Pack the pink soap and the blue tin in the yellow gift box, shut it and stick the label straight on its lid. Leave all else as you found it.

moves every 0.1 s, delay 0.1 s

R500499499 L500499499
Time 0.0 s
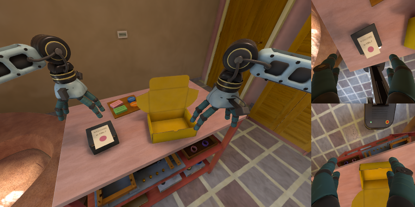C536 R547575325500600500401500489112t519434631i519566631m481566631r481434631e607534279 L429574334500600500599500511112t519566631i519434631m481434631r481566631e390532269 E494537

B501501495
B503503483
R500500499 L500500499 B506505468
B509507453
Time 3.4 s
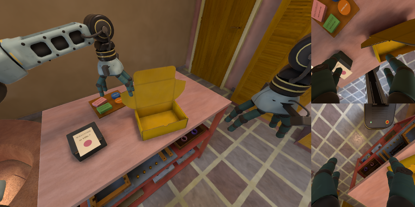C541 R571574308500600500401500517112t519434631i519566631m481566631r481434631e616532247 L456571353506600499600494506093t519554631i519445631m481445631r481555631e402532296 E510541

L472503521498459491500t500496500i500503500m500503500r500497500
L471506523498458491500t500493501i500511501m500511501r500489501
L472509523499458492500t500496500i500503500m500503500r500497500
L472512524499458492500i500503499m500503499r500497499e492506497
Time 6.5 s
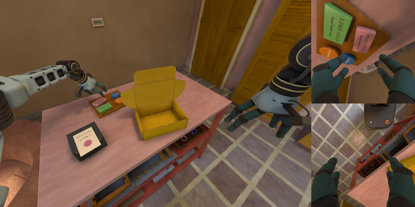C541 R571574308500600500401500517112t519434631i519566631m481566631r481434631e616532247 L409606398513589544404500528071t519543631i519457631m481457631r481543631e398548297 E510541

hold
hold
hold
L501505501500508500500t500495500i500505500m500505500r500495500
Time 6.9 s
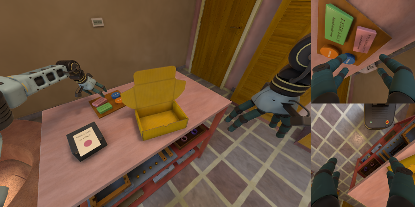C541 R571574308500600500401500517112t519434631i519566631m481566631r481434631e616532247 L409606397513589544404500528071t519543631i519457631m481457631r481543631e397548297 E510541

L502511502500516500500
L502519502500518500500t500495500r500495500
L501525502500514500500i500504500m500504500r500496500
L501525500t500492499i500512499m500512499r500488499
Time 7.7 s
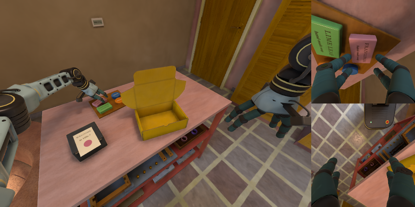C541 R571574308500600500401500517112t519434631i519566631m481566631r481434631e616532247 L410618398521589541411500546056t519536631i519464631m481464631r481536631e402555300 E510541

Li500498500
hold
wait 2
Lt500488500i500512500m500512500r500488500
hold
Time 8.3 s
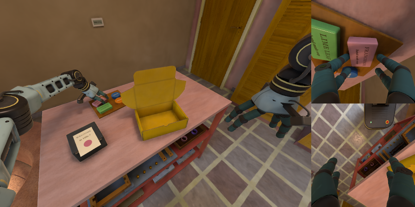C541 R571574308500600500401500517112t519434631i519566631m481566631r481434631e616532247 L410619399521589541411500546058t519537631i519463631m481463631r481537631e402556301 E510541

Lt500489500i500512500m500511500r500489500
Lt500499499i500504499m500502499r500498499
Lt500495498i500511497m500506498r500494498
Lt500491497i500518495m500512496r500489496
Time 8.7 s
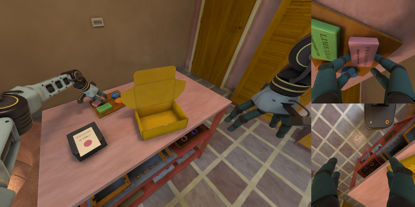C541 R571574308500600500401500517112t519434631i519566631m481566631r481434631e616532247 L410619399521589541411500546046t519530631i519468632m481474631r481526631e402556301 E510541

L501496498t500490498i500516496m500511497r500489497
L501491498t500486497i500519495m500511497r500489497
L500483498i500519496
L500475498
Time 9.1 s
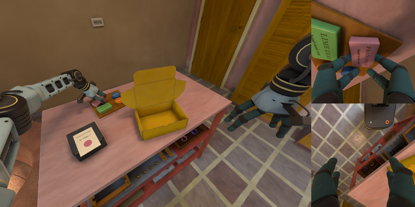C541 R571574308500600500401500517112t519434631i519566631m481566631r481434631e616532247 L410618398521589541411500546044t519530631i519469631m481485628r481515627e401555300 E510541

L500469498
L500465499
L501470498
hold
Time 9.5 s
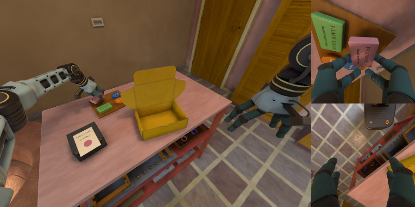C541 R571574308500600500401500517112t519434631i519566631m481566631r481434631e616532247 L410609399521589541411500546044t519529630i519469631m481488627r481512627e401551299 E510541

Lt500488498i500520495m500499500r500501501
L500496499
L500498499
hold
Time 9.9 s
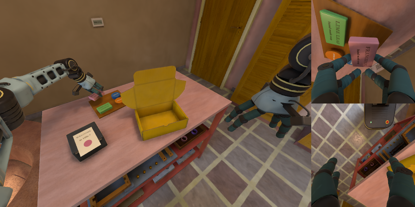C541 R571574308500600500401500517112t519434631i519566631m481566631r481434631e616532247 L410606399521589541411500546044t519529631i519469631m481487627r481513627e401550299 E510541

L503499496500501499500
L513498485499506498500
L525497471499512497500
L536496458498517497500
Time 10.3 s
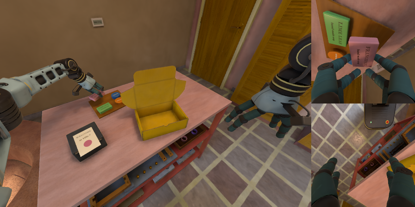C541 R571574308500600500401500517112t519434631i519566631m481566631r481434631e616532247 L412606396523589540413501549044t519529631i519469631m481487627r481513628e399550298 E510541

L541495449497519497500
L544494444496518498500e475493474
L544494441495517498500
L544493440495514499500
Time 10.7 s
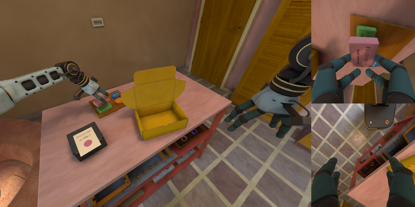C541 R571574308500600500401500517112t519434631i519566631m481566631r481434631e616532247 L425605381532589532423504564044t519529631i519469631m481487627r481513628e390548290 E510541

L543492439494512500500
L543491439494509501500
L543490439495507502500
L544489440495504503500
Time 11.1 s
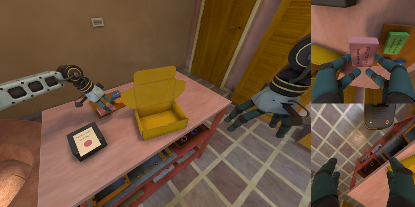C541 R571574308500600500401500517112t519434631i519566631m481566631r481434631e616532247 L439602362535591523432508573044t519529631i519469631m481487627r481513628e384547282 E510541

L547488443496502504500
L553489450496500505500e507487507
L559490460497500505500e517481519
L565492474498501505500e529476531
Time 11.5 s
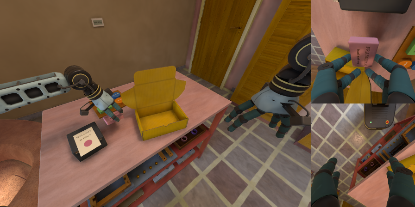C541 R571574308500600500401500517112t519434631i519566631m481566631r481434631e616532248 L454599345531593519433508573044t519529631i519469631m481487627r481513628e383546280 E510541

L569494487499502504500e540476539
L571497501501504502500e549479543
L571500511502505501500e555483542
L570503519503506500500
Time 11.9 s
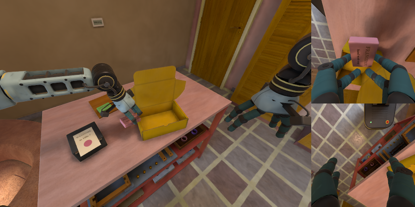C541 R571574308500600500401500517112t519434631i519566631m481566631r481434631e616532248 L476598342527595518434505575044t519529631i519469631m481487627r481513628e393539291 E510541

L568505524503507499500
L567507528504507499500
L565510531504507498500
L562518532504507498500
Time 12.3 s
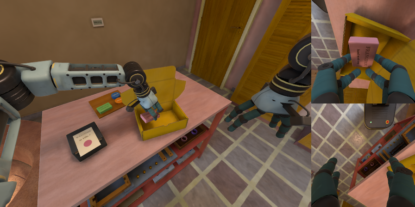C541 R571574308500600500401500517112t519434631i519566631m481566631r481434631e616532247 L497600350528594518440503580044t519529631i519469631m481487627r481513628e412536303 E510541

L557526531504507498500
L544536524504506498500
L529542516
L515539508
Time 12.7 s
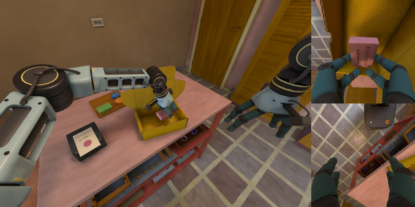C541 R571574308500600500401500517112t519434631i519566631m481566631r481434631e616532247 L515610360531593519446501584044t519529631i519469631m481487627r481513628e433544311 E510541

L506533504
L501525501
L500520500
hold
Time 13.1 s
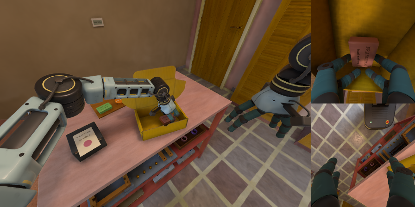C541 R571574308500600500401500517112t519434631i519566631m481566631r481434631e616532247 L517620361531593520447500585044t519529631i519469631m481487627r481513628e436549311 E510541

L499506499
L499502499
hold
hold
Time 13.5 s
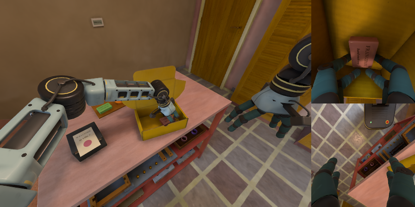C541 R571574308500600500401500517112t519434631i519566631m481566631r481434631e616532247 L517622361531593520447500585044t519529631i519469631m481487627r481513628e436550312 E510541

hold
hold
hold
L498499500
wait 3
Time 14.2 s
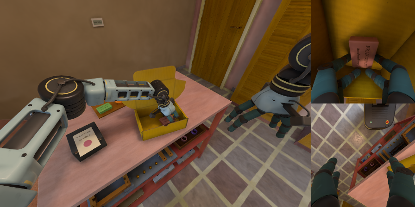C541 R571574308500600500401500517112t519434631i519566631m481566631r481434631e616532247 L517622361531593520447500585044t519529631i519469631m481487627r481513628e436550312 E510541

L498500499t500491498i500515497
Lt500497499i500505499
Lt500501500i500499500m500499500r500501500
Lt500503500i500497500m500497500r500503500
Lt500505500i500495500m500494501r500506501
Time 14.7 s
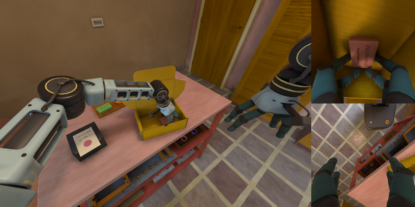C541 R571574308500600500401500517112t519434631i519566631m481566631r481434631e616532247 L517622361531593520447500585047t519531631i519467631m481487627r481513627e436550312 E510541

Lt500517500i500483500m500475504r500530503
Lt500517500i500483500m500471504r500540502
Lt500511500i500490499m500472502r500543499
Li500497499m500482500r500519499
